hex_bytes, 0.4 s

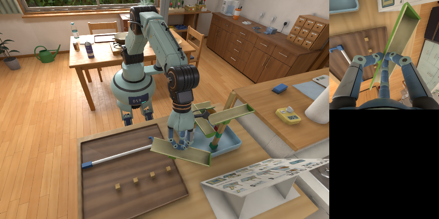R 83 500 330, 7 95 -29, -29 -26 -92, 0, tips 0 -11 146, 7 3 146, -4 5 146. Base. Camera 773, 3 70 72, 100 -5 0

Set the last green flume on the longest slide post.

BC85A75EE8F794B34BEEF800800800800800800800800800800800800
